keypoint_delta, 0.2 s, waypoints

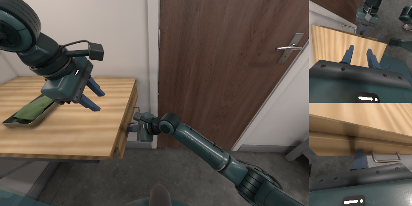R -110 429 357, -77 54 33, 2 -49 87, 0. L -164 206 277, 20 91 35, -3 37 -93, 40. Base. Head 2 38. Camera 1179, 0 61 79, 100 0 0

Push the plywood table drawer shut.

R491499500498501496498496504 L499500500 E500500
